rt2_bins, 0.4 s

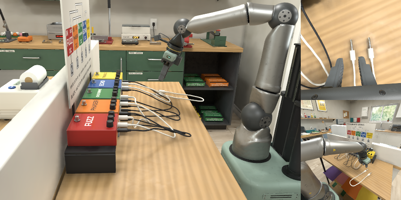R 397 -185 94, 32 -13 -94, -36 -93 0, 27. Camera 536 941 409, -7 -93 -35, -100 7 3

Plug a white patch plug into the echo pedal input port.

0 129 126 109 129 128 128 200
